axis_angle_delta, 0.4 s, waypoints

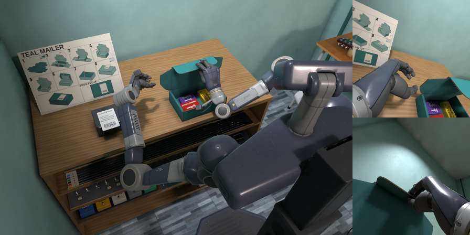R 611 -10 1049, 100 0 -9, 9 0 100, 0, tips 14 42 123, 22 54 126, 3 54 125, -10 43 56, -22 42 51. L 655 210 998, 18 -85 -50, -98 -21 0, 24, tips 15 -27 124, 24 -66 125, 6 -66 125, -10 -40 66, -21 -39 60. Base. Camera -267 511 1839, 60 -28 -75, -41 -91 1

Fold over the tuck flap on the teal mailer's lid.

right position: 0.4 -0.2 -1.0; rotation: -0.34 0.09 -0.94 0.7; thumb: 0.4 2.7 -1.3; index: -0.3 -1.9 -0.9; middle: 0.3 -1.4 -0.7; ring: 0.0 0.0 0.0; little: 0.1 -0.1 0.1
left position: 0.1 -0.1 0.0; rotation: 0.11 0.99 -0.13 0.1; gripper: 2.5; thumb: 0.0 0.0 0.0; index: 0.0 0.0 0.0; middle: 0.0 0.0 0.0; ring: 0.0 0.0 0.0; little: 0.0 0.0 0.0
base: 0.0 0.0 0.0
